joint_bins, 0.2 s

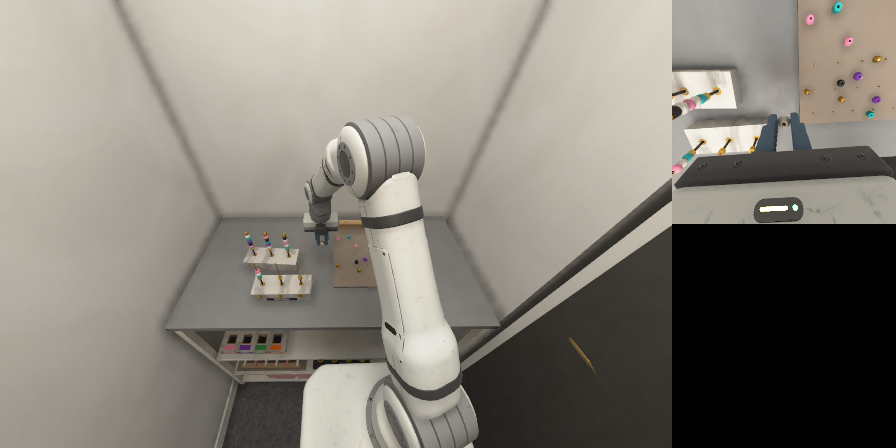R joints -20 31 105 0 44 21, 553 182 1011, 1 0 -100, 0 -100 0, 17. Torso joints 581. Base. Camera 6 148 1617, 72 -2 -69, -3 -100 0

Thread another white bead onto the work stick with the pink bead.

110 123 127 128 134 146 36 128 128 128 128
